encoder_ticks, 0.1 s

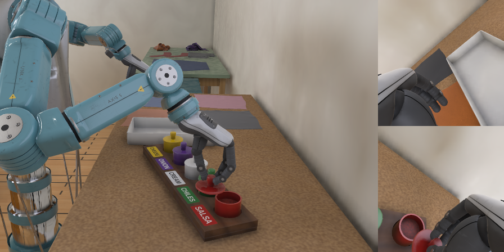R joints -24 46 41 125 35 -84 37, 328 -540 124, -1 0 -100, 77 -63 0, 9, tips 15 32 124, 22 56 125, 4 57 125. L joints 70 52 -79 134 40 -78 66, 413 145 142, 0 0 -100, -96 29 0, 36, tips 15 -22 124, 21 -72 125, 4 -72 125. Torso joints 358. Base. Camera -26 -1120 458, 43 84 -32, 89 -45 3
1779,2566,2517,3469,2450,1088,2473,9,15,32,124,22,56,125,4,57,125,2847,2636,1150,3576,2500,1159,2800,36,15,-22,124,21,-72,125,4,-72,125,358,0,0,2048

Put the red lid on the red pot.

1844,2615,2436,3418,2458,1118,2472,0,17,42,121,21,48,122,4,54,124,2847,2637,1150,3577,2500,1160,2800,36,15,-22,124,21,-72,125,4,-72,125,358,0,0,2048
